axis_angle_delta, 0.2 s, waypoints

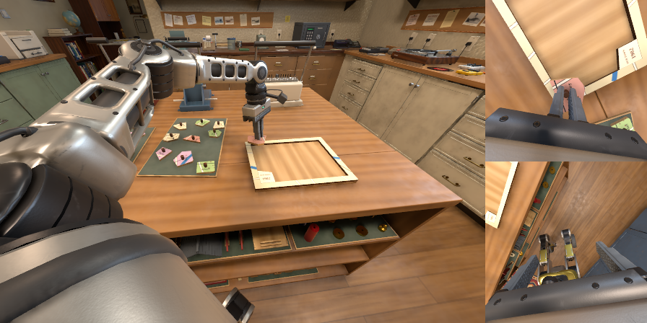R 306 -153 331, 0 0 -100, 0 -100 0, 110. L 553 328 75, 1 -15 -99, -100 -7 0, 10. Base. Head 38 41. Camera 106 52 398, 59 47 -66, 62 -78 0

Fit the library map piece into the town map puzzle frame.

right position: 0.0 0.0 0.0
left position: 0.9 -0.8 -0.6; rotation: 0.01 0.02 1.00 6.1; gripper: 0.0
base: 0.0 0.0 0.0
